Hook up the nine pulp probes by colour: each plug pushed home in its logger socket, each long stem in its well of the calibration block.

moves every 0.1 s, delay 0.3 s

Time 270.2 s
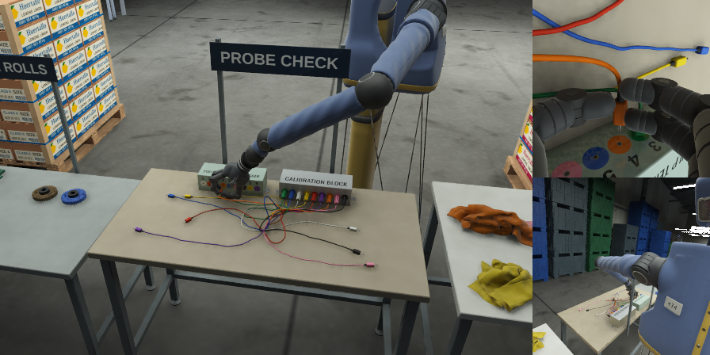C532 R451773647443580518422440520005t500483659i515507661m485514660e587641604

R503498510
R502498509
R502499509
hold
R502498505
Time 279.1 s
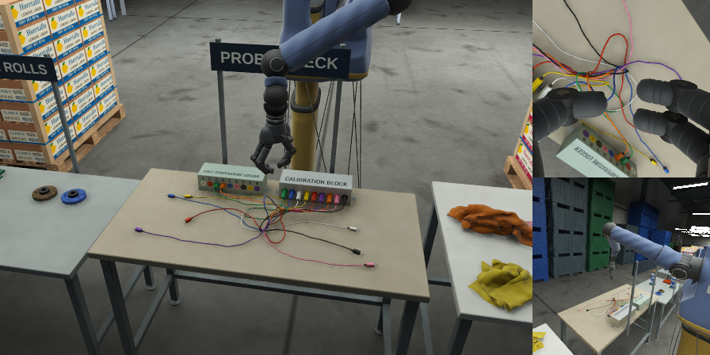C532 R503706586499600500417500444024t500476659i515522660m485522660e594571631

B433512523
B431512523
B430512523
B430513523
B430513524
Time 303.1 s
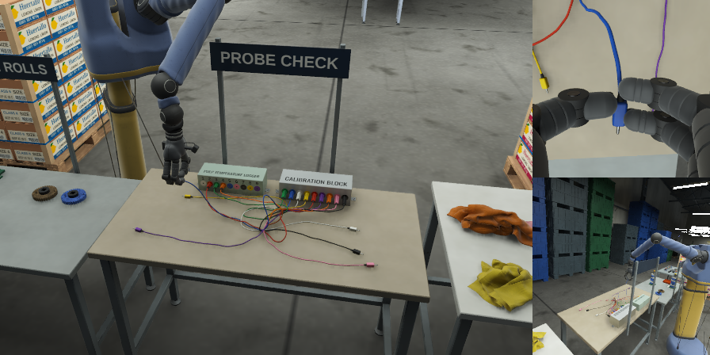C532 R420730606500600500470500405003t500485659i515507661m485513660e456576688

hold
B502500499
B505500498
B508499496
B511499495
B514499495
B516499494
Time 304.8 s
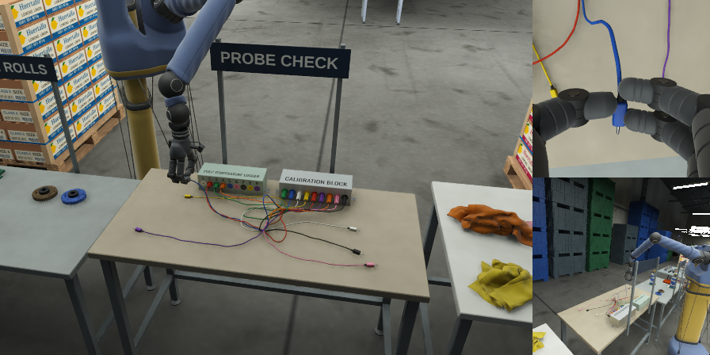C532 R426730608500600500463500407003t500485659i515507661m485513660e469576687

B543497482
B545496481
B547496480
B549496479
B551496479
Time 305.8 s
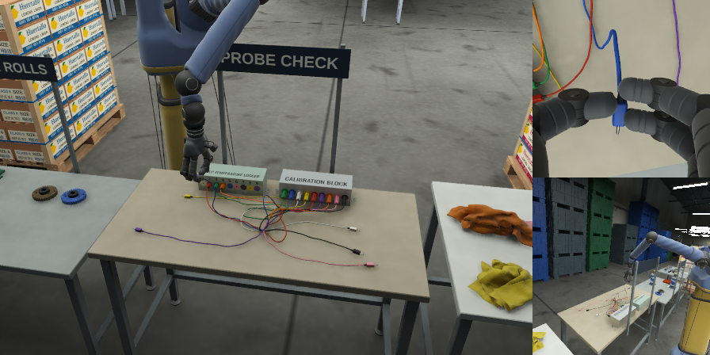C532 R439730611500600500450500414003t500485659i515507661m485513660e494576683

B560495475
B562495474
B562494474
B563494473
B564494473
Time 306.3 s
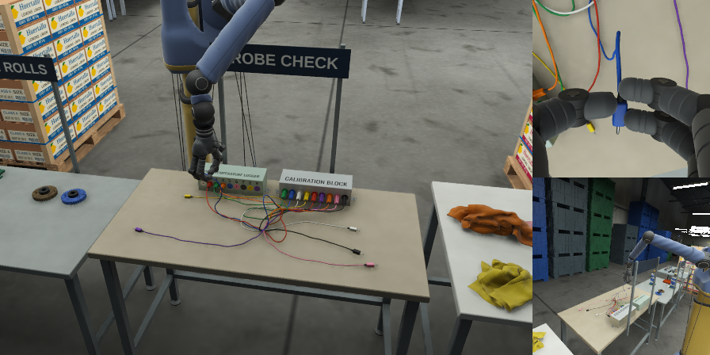C532 R447730612500600500442500419003t500485659i515507661m485513660e509576678

B565494473
B566494472
B567494472
B567494472
B567494472
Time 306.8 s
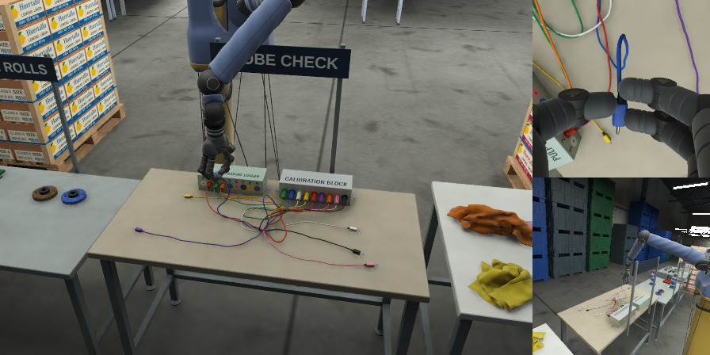C532 R457730612500600500434500425003t500485659i515507661m485513660e525576671

B567494471
B567494471
B568494472
B568494472
B567494471
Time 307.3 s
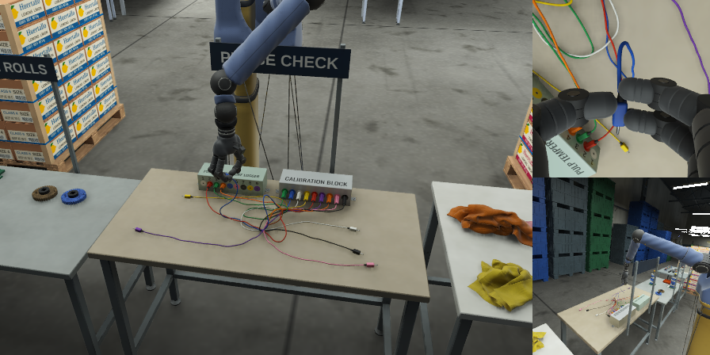C532 R466730611500600500426500433003t500485659i515507661m485513660e540576662

B567494472
B567494472
B566494472
B565494472
B565494473
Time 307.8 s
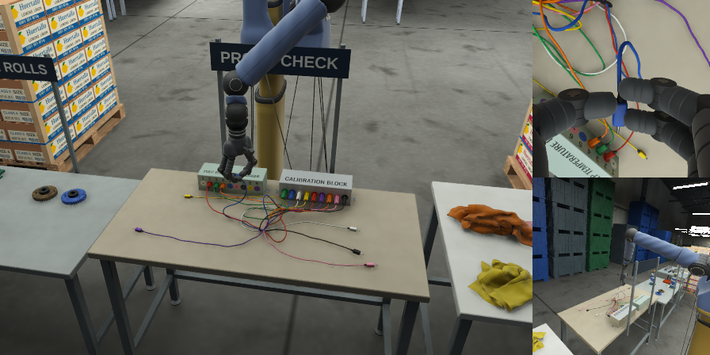C532 R476730608500600500419500441003t500485659i515507661m485513660e555576652

B564494473
B563494473
B562495474
B561495475
B559495475
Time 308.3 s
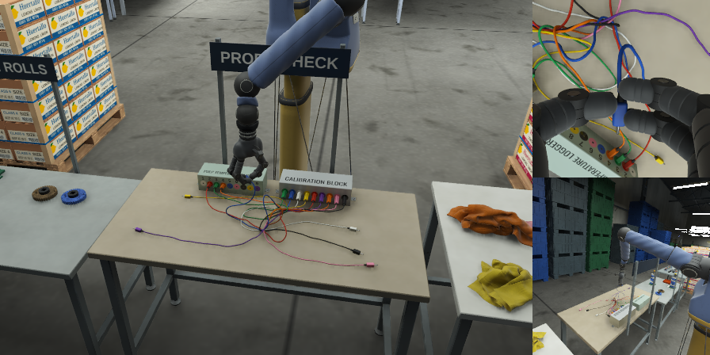C532 R485730605500600500413500450003t500485659i515507661m485513660e568576640

B558495475
B557495476
B555495477
B553495478
B552495478
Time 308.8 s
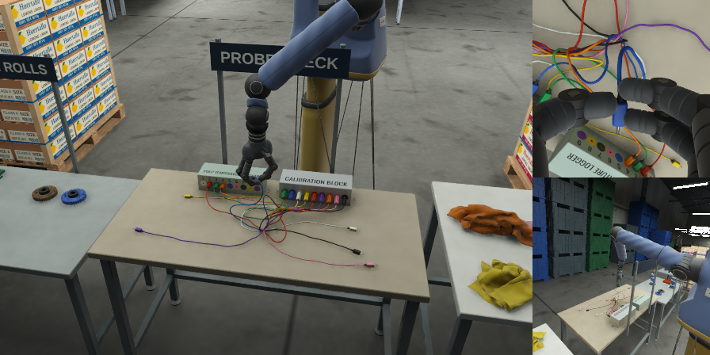C532 R493730602500600500409500458003t500485659i515507661m485513660e579576629

B550496479
B548496480
B546496480
B544496481
B542497482
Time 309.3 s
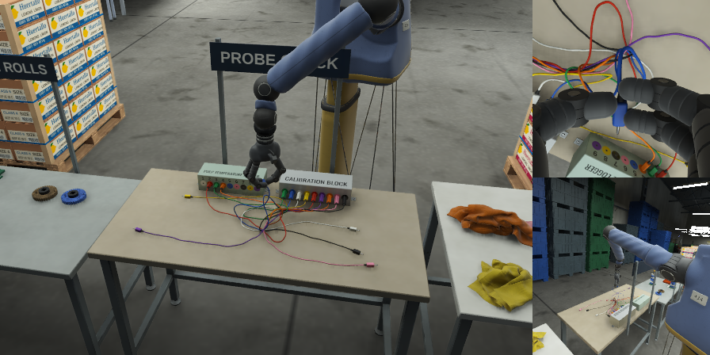C532 R500730598500600500406500466003t500485659i515507661m485513660e587576618

B540497483
B538497484
B535497486
B533498486
B530498487
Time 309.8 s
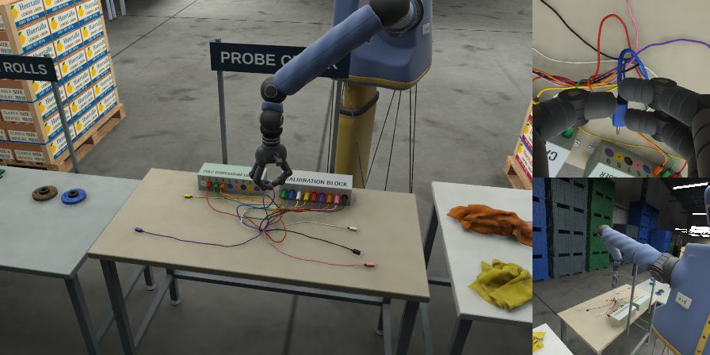C532 R504730594500600500404500473003t500485659i515507661m485513660e593576609

B528498488
B526498490
B523498490
B520498491
B518499493
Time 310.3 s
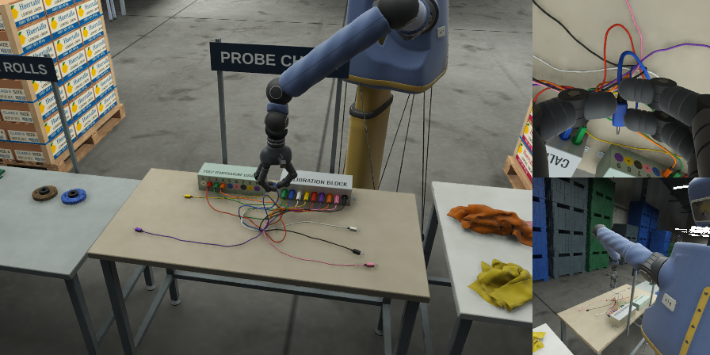C532 R508730592500600500403500477003t500485659i515507661m485513660e597576602

B515499494
B512499494
B510499496
B507499497
B504500498
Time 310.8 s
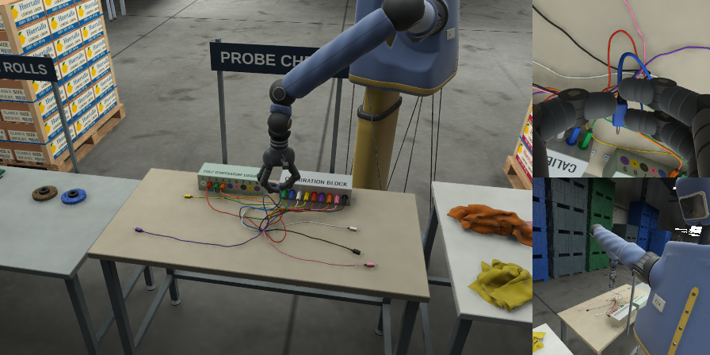C532 R510730590500600500402500480003t500485659i515507661m485513660e599576598

hold
hold
hold
hold
hold
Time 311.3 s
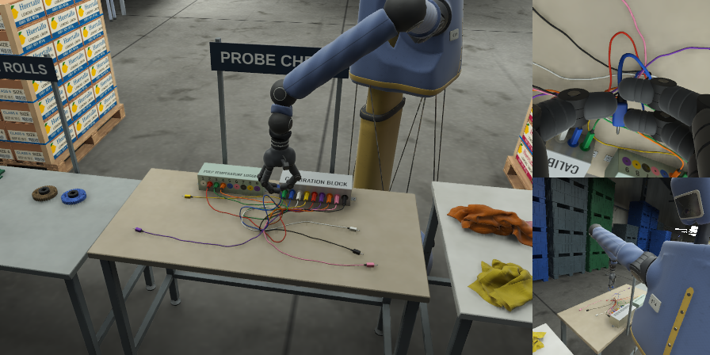C532 R511730590500600500402500481003t500485659i515507661m485513660e600576597

R490501509500502503500
R478503519499503506500
R468506526499504508500
R462507530499505510500
R459508532499506511500
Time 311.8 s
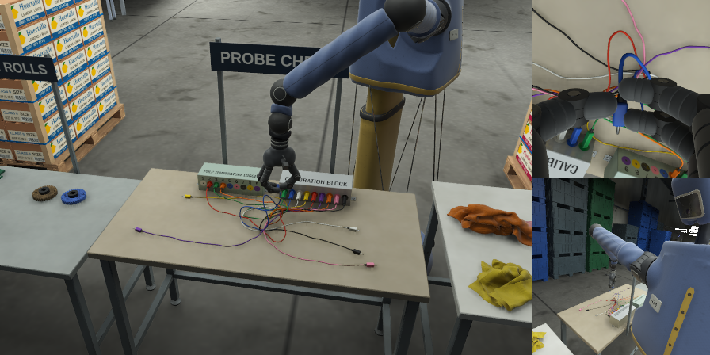C532 R508731592497600500402497483003t500485659i515507661m485513660e599577597

R459508532499506511500
R460508531500506511500
R462510532500506511500
R466513532499505512500
R470518533500505512500
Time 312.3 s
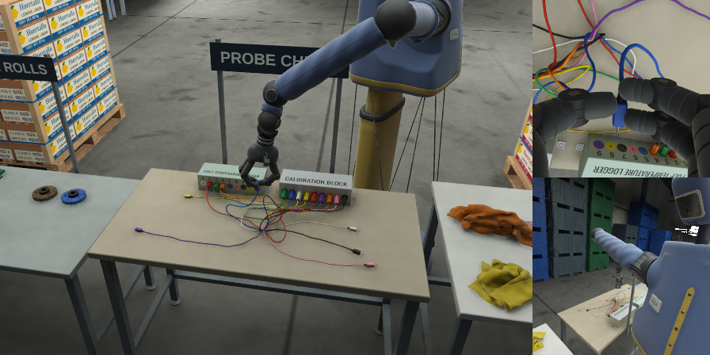C532 R486736608480598500402480493003t500485659i515507661m485513660e592585598

R475524534500506511500
R479528535501506511500
R483533535501506512500
R485535533501506512500
R486538531501506512500
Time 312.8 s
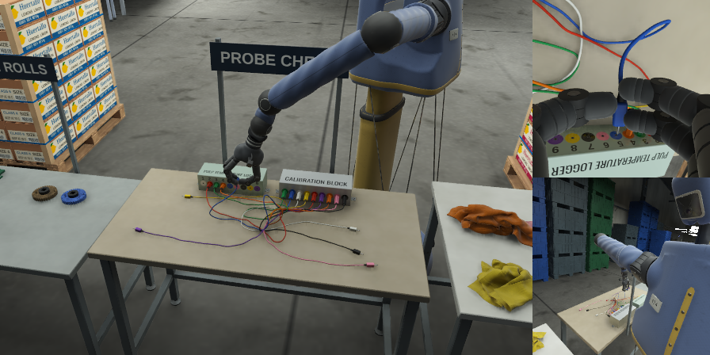C532 R469747625461592503408461503003t500485659i515507661m485513660e583596600

R486538527502505511500
R488533521502504509500
R492525515501503507500
R496513508500502505500
R500503502500501502500
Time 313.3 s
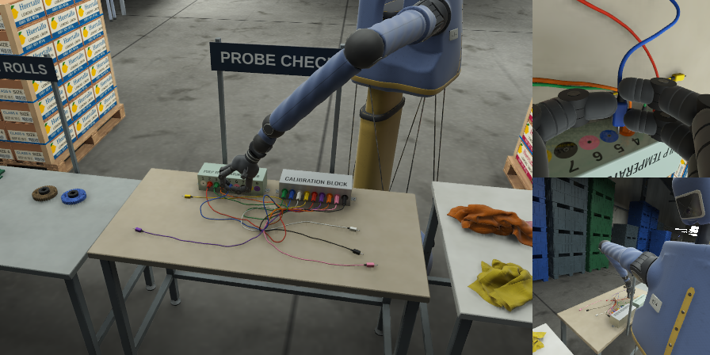C532 R460766641445583511418444511003t500485659i515507661m485513660e572610606

hold
hold
hold
hold
R500499500
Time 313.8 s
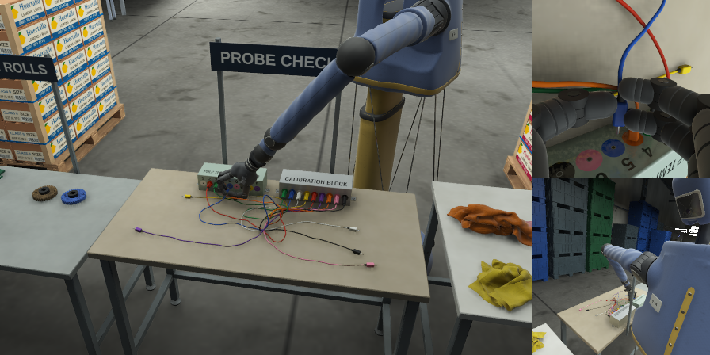C532 R458772644441580513421440513003t500485659i515507661m485513660e570613607

R501499499
hold
hold
hold
R502500508499500500500
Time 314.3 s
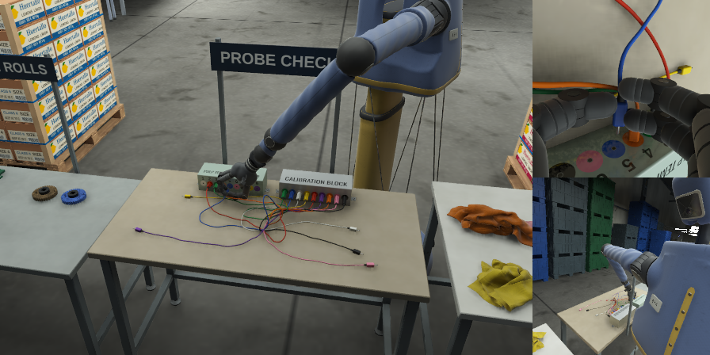C532 R458772644441580513421440513003t500485659i515507661m485513660e570613607

R503501514498501501500
R503501515
R502499511
R502498509
R502498508
R502499507
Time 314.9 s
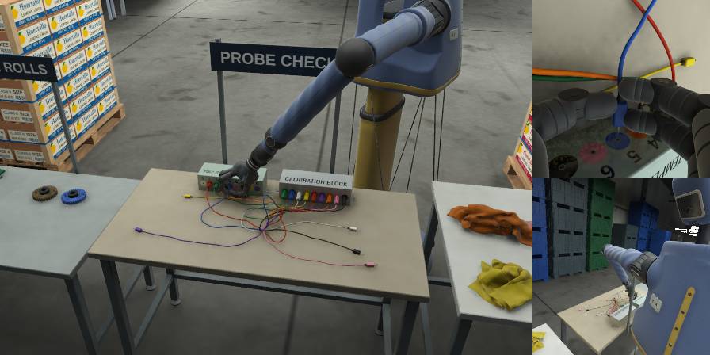C532 R459773648441580512422440515003t500485659i515507661m485513660e570615608

R502499507
hold
hold
hold
hold
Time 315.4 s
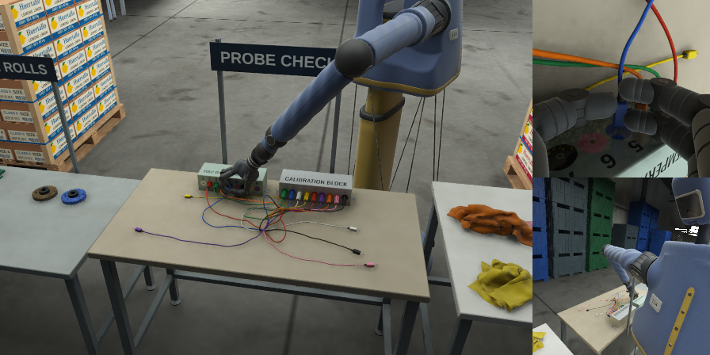C532 R459773651441580511422439514003t500485658i515507661m485514660e569615608

R502499506
R502499509
R503499511
R503499512
R503499512
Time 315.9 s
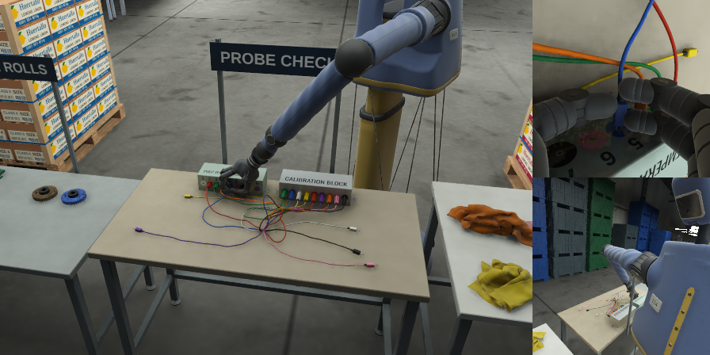C532 R459773652441580511422439515003t500485659i515507661m485514660e569615608

hold
R502499508
hold
Ri500482488m500482490
R501499505t500514491i500490492m500488493
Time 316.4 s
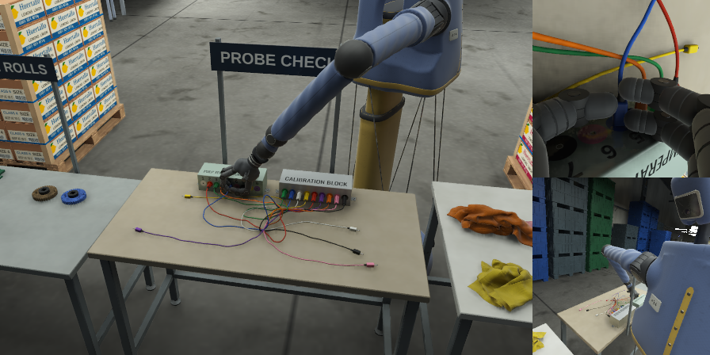C532 R460773653440580511422439514003t500485659i515507661m485514660e569615608

R501499502t500501498i500504497m500499498
R501499501t500492501i500514499m500508500
Rt500490502i500516499m500509500
Rt500490501i500514500m500509500
Rt500496500i500506501m500507501
Ri500501500m500505501
